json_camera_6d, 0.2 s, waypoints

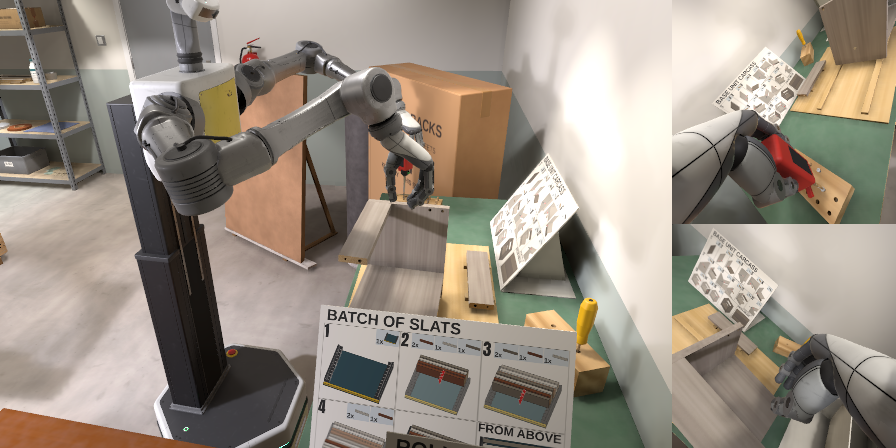R 138 -57 984, -14 86 49, 99 15 2, 20, tips 15 32 135, 25 69 136, 7 68 135, -11 69 132. L 247 -249 1684, 2 89 46, -68 -33 66, 35, tips 14 -25 134, 29 -75 136, 7 -78 135, -12 -67 131. Base. Camera 1509, -3 -89 -45
{"right": {"position": [0.138, -0.057, 0.984], "rotation": [0.050, -0.484, 0.874, 0.989, 0.147, 0.025], "gripper": 0.020, "thumb": [0.015, 0.032, 0.135], "index": [0.025, 0.069, 0.136], "middle": [0.007, 0.068, 0.135], "ring": [-0.011, 0.069, 0.132]}, "left": {"position": [0.247, -0.249, 1.684], "rotation": [-0.735, 0.323, -0.596, -0.678, -0.326, 0.659], "gripper": 0.035, "thumb": [0.014, -0.025, 0.134], "index": [0.029, -0.075, 0.136], "middle": [0.007, -0.078, 0.135], "ring": [-0.012, -0.067, 0.131]}, "base": [0.000, 0.000, 0.000]}

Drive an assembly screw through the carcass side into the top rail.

{"right": {"position": [0.138, -0.057, 0.984], "rotation": [0.050, -0.484, 0.874, 0.989, 0.148, 0.025], "gripper": 0.020, "thumb": [0.015, 0.032, 0.135], "index": [0.025, 0.069, 0.136], "middle": [0.007, 0.069, 0.135], "ring": [-0.011, 0.069, 0.132]}, "left": {"position": [0.247, -0.248, 1.685], "rotation": [-0.735, 0.324, -0.596, -0.678, -0.326, 0.659], "gripper": 0.020, "thumb": [0.019, -0.075, 0.110], "index": [0.022, -0.045, 0.124], "middle": [0.006, -0.058, 0.127], "ring": [-0.011, -0.067, 0.131]}, "base": [0.000, 0.000, 0.000]}
